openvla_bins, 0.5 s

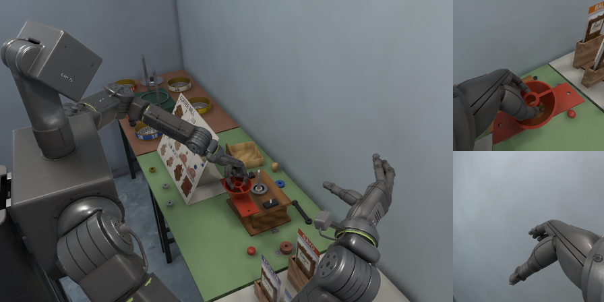R 226 39 691, -16 -50 85, 88 -47 -11, 81, tips 13 -10 103, 18 89 104, 3 90 105, -11 90 102, -24 88 86. L 39 112 1301, 19 96 21, -92 25 -29, 18, tips 12 -19 104, 13 -60 105, 6 -38 53, -8 -36 47, -18 -35 43. Base. Camera 1058, -5 -82 -57

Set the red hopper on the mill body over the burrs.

128 128 128 128 128 128 255 128 128 128 128 128 128 128 128 128 128 128 128 128 128 128 173 76 167 128 124 125 9 128 128 128 128 128 128 128 128 128 128 128 128 128 128 128 128 128 128
